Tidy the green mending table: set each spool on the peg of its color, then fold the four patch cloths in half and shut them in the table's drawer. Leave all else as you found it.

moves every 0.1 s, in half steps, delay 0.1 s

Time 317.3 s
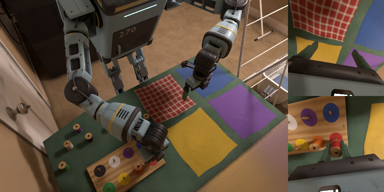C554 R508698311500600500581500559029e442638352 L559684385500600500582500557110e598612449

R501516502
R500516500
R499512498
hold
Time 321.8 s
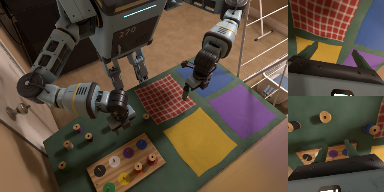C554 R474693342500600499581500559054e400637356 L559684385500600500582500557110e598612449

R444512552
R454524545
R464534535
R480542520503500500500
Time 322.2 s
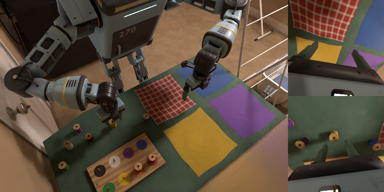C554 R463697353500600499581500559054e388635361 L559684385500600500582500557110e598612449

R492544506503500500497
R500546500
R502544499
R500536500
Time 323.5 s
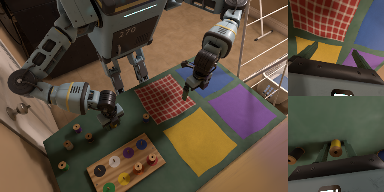C554 R461711354499600500581501559048e387640364 L559684385500600500582500557110e598612449

R501502502502500499497
hold
R501502502500500500497
hold
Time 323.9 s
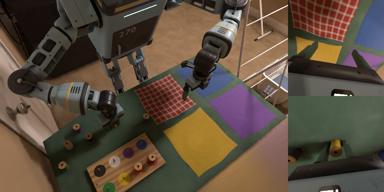C554 R461711354500600500581500559043e387640364 L559684385500600500582500557110e598612449

R501502502502500499497
hold
R500502500500500500497
hold
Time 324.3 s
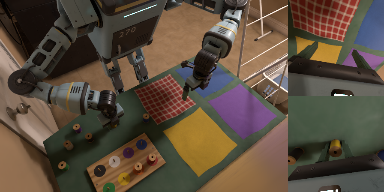C554 R462711354500600500581500559037e387640364 L559684385500600500582500557110e598612449

R500502500502500499497
hold
R498502501500500500497
hold
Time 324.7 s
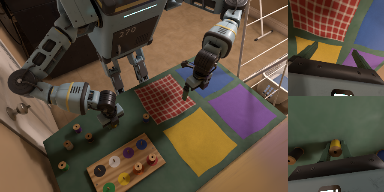C554 R462711354500600500581500559031e387640364 L559684385500600500582500557110e598612449

R500502500500500500497
hold
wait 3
R500488500
R500472500e495482496
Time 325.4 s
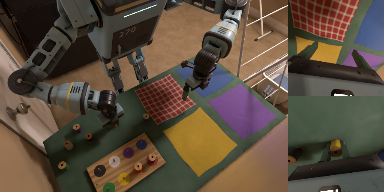C554 R461711354499600500581500559029e387640364 L559684385500600500582500557110e598612449

R501450494
R503436488
R508432471
R512438453
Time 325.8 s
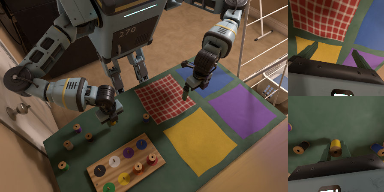C554 R462700353500600500581500559029e386635363 L559684385500600500582500557110e598612449

R519464433
R523486417
R525498411
R525500411
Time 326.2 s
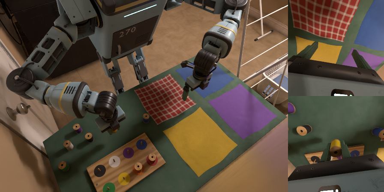C554 R466693337500600501581500559029e391634359 L559684385500600500582500557110e598612449

R525500411e549502478
R525498411e553498477
R525498411
R525498411497500500500
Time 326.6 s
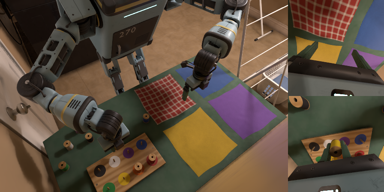C554 R471692318500600501581499559029e402635355 L559684385500600500582500557110e598613449

R525500411
R525500411
R520508424
R515514441
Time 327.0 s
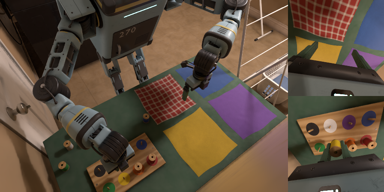C554 R477692300501600501581499559029e417635351 L559684385500600500582500557110e598612449

R511516459
R507514472
R502508486
hold
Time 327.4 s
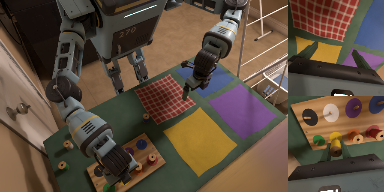C554 R479696292501600501581499559029e428635350 L559684385500600500582500557110e598612449

R499500498498500501500
hold
hold
R501504502
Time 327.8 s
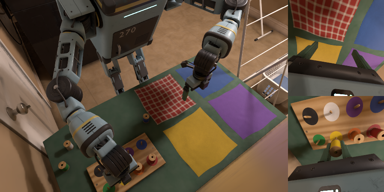C554 R479696292500600500581500559029e429635350 L559684385500600500582500557110e598612449

R501508504
R501510504
R500508500
R500510500
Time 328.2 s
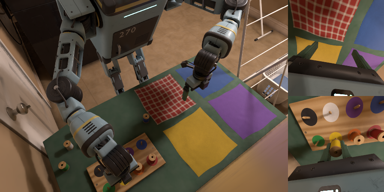C554 R479697292500600500581500559029e428636350 L559684385500600500582500557110e598612449

R500514500
R500516500
R500516500
R500510500
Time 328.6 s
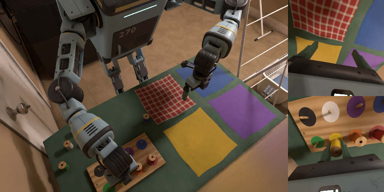C554 R479700292500600500581500558029e429637351 L559684385500600500582500557110e598612449

hold
hold
R501510502
R501518502
R500522500
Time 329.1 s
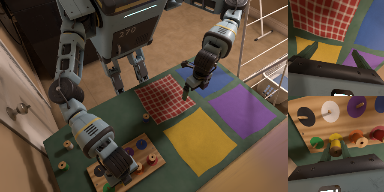C554 R479702292500600500581500559029e429638351 L559684385500600500582500557110e598612449

R499520498
R500518500
R500512500
R500506500
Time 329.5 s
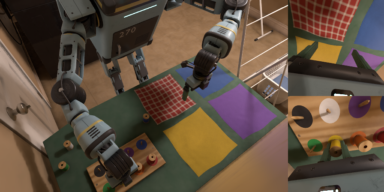C554 R479706292500600500581500559029e431640351 L559684385500600500582500557110e598612449

hold
hold
R500500500500500500519
hold
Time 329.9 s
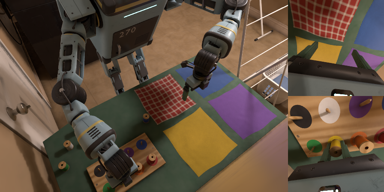C554 R479707292500600500581500559029e431640351 L559684385500600500582500557110e598612449

hold
hold
hold
hold
R500488500
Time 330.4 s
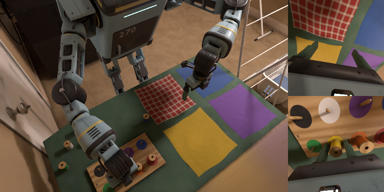C554 R479707292500600500581500559048e431640351 L559684385500600500582500557110e598612449

R500474500
R502456499e488476494
R500448500500500500503e487472492
R500454500
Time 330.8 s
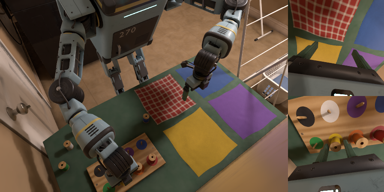C554 R479700292500600500581500559048e429638351 L559684385500600500582500557110e598613449

R500468500
R500484500
R500494500
hold
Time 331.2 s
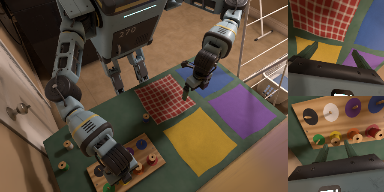C554 R479694292500600500581500559051e428634350 L559684385500600500582500557110e598612449

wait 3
R497500500 L497500500
R494500499 L494500499 B501502500
R489500498 L489500498 B502505500
R486500498 L486500498 B504508500
R480500497 L482502499 B505509500
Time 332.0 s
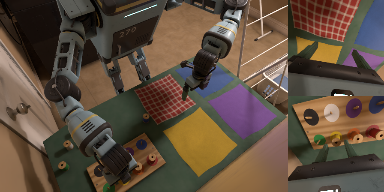C554 R478694292500600500581500559051e428634350 L559683385500600500582500557110e598612449

R476500495 L478502497 B505511500
R472500496 L472500496 B506512500
R472500499 L472498496 B507513500
R472500496 L472500496 B507513500
